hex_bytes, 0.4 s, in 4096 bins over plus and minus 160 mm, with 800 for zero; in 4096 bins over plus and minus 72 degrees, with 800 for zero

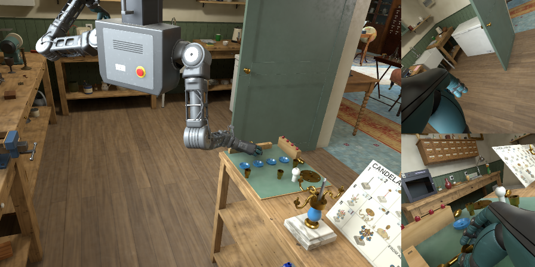R 365 818 1414, 66 58 48, 68 -20 -70, 13, tips 15 31 124, 24 58 124, 6 61 126, -10 42 57. L -542 290 1817, 0 100 0, -45 0 -90, 96, tips 15 12 123, 21 -106 124, 4 -106 125, -13 -107 122. Base. Camera 861, 3 46 89, 100 -6 0

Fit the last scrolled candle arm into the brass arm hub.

8A082B787800800800FFF8018537E17FC7E47FC8027E27EE80080D7F5800800800800800800000800800800800800800800800800800800800800800800
